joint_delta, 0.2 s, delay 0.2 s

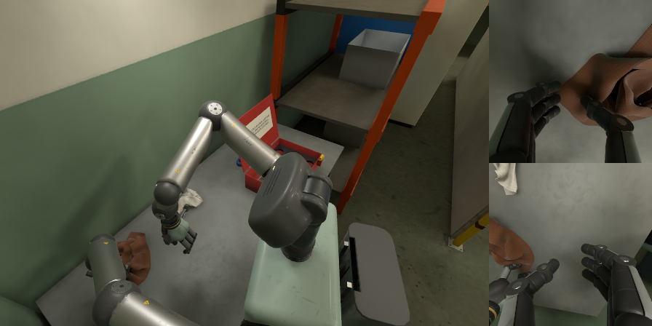R joints 123 22 -115 119 -66 21 4, 441 -84 213, 0 -1 -100, -100 -1 0, 35, tips 0 -27 145, 23 25 146, 0 25 147, -23 25 146. L joints 91 -5 -130 43 -61 29 -114, 664 57 26, -1 1 -100, 18 -98 -1, 30, tips 0 25 145, 23 -23 147, 0 -23 147, -23 -23 147. Torso joints 737. Base. Camera 102 257 1016, 19 -70 -69, -97 -25 -1

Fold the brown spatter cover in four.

R500500500500500500500501t500500500i500500500m500500500r500500500 L496499497495503500499500t500500500i500500500m500500500r500500500 B500500500
